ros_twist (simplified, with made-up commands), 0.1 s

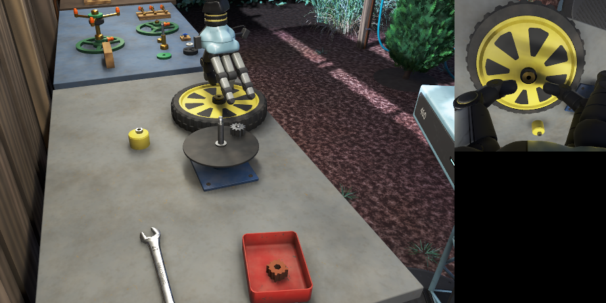R 652 -294 86, -4 5 -100, -58 81 6, 47, tips 0 -36 158, 30 125 157, 0 34 160, -30 124 157. Camera 497 767 563, 10 -83 -54, -99 -12 0

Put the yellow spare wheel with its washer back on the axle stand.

twist: {linear: {x: 0.006, y: -0.005, z: -0.090}, angular: {x: 0.01, y: -0.04, z: -0.04}}
gripper: {position: 0.047}
thumb: {thumb_x: 0.000, thumb_y: 0.000, thumb_z: 0.000}
index: {index_x: 0.000, index_y: 0.000, index_z: 0.000}
middle: {middle_x: 0.000, middle_y: 0.000, middle_z: 0.000}
ring: {ring_x: 0.000, ring_y: 0.000, ring_z: 0.000}
